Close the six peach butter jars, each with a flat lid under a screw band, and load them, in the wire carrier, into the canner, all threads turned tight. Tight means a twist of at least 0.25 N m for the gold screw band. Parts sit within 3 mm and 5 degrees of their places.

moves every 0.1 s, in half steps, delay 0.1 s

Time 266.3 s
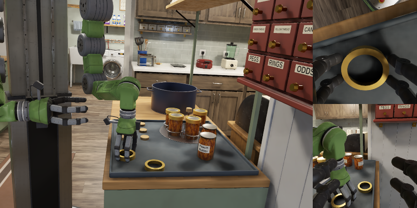C515 R448563446596499528528499404080t518452646i518548646m482548646r482451647e346546495 L479615482500600500517500599064t519539646i518460646m482460647r482540646e431561545

Lt500495500i500505500m500505500r500495500
Li500505500m500505500r500495500
Lt500496500i500506500m500506500r500494500
Lt500486498i500521496m500522496r500479496
Lt500475494i500535490m500535490r500465490
Lt500472491i500539486m500539486r500461486
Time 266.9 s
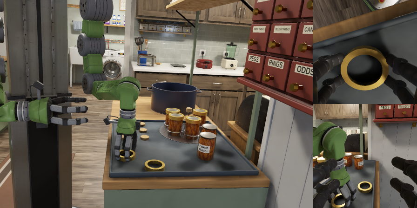C515 R448563446596499528528499404080t518452646i518548646m482548646r482451647e346546495 L479615482500600500517500599056t519536647i518464647m482463647r482536647e431561545

L504496505500494500500t499473492i500538487r500462487
L519490510500484500500
L544478518500468500500
L570464528500450500500
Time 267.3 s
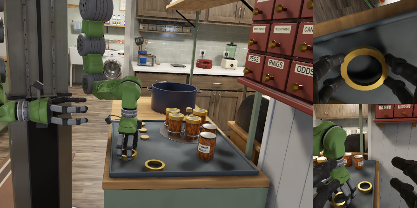C515 R448563446596499528528499404080t518452646i518548646m482548646r482451647e346546495 L483614484500600500508500600055t519535646i518464646m482464646r482535646e432561544

L590454537502436499500
L600450542502432499500
L601448544502434499500
L601446544502436499500
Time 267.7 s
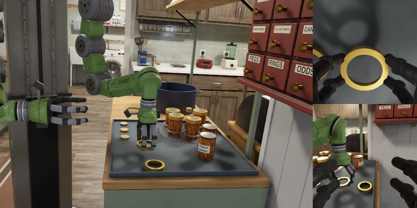C515 R448563446596499528528499404080t518452646i518548646m482548646r482451647e346546495 L503604492500600499462501593055t519535646i518464646m482464646r482535646e442559537

L601444544502438499500
L601444544502440499500
L601446544502442499500
L599448545502444499500
